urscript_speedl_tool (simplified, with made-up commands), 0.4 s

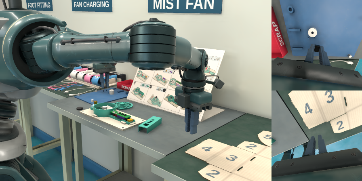R 165 354 827, 0 100 0, 52 0 -86, 10. L -167 403 1534, 0 100 0, -87 0 -50, 16. Base. Camera 452, 0 27 96, 100 0 0

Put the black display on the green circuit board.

right: speedl(in_tool([0.000, 0.000, 0.000, 0.00, 0.00, 0.00]), a=5)
right: rq_move(231)
left: speedl(in_tool([0.191, 0.060, -0.088, 0.01, 0.01, -0.15]), a=5)
left: rq_move(233)
set_base([0.000, 0.000, 0.000])
